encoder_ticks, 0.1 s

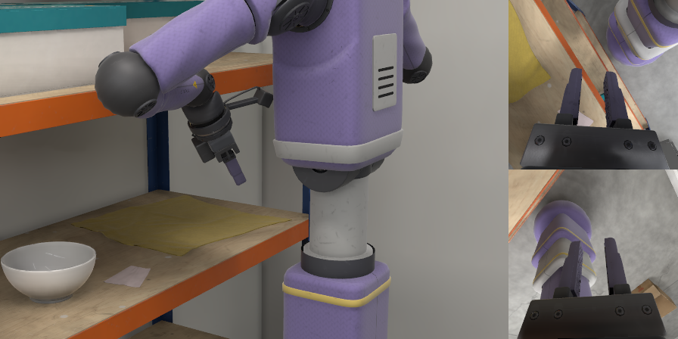R joints -7 60 -29 138 31 -103 88, 181 -250 958, 1 -30 -95, -59 -77 23, 22. L joints 44 56 -83 138 -119 58 -56, 173 41 988, -10 -51 -85, -74 61 -27, 22. Torso joints 499. Camera -551 1138 1289, 52 -83 -22, -85 -53 0
1964,2729,1723,3617,2400,873,3049,22,2550,2685,1109,3615,691,2712,1409,22,499

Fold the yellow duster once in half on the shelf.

1956,2732,1740,3632,2404,864,3049,22,2541,2685,1131,3629,691,2730,1415,22,473
